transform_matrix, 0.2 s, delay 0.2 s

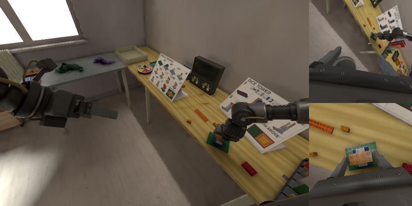R 453 -482 72, 33 -31 -89, -67 -74 1, 77. L 383 98 450, 30 -60 -74, -51 -76 41, 110. Base. Camera 132 -15 699, 73 -13 -67, -18 -98 0
right matrix: 0.664 -0.671 0.329 0.453 -0.597 -0.742 -0.306 -0.482 0.449 0.006 -0.893 0.072; gripper: 0.077
left matrix: 0.804 -0.512 0.301 0.383 -0.257 -0.757 -0.601 0.098 0.536 0.406 -0.741 0.450; gripper: 0.110
base: 0.000 0.000 0.000

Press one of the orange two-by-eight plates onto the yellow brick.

right matrix: 0.709 -0.612 0.351 0.460 -0.544 -0.791 -0.279 -0.481 0.448 0.006 -0.894 0.100
left matrix: 0.804 -0.512 0.301 0.382 -0.257 -0.757 -0.601 0.098 0.536 0.406 -0.740 0.450
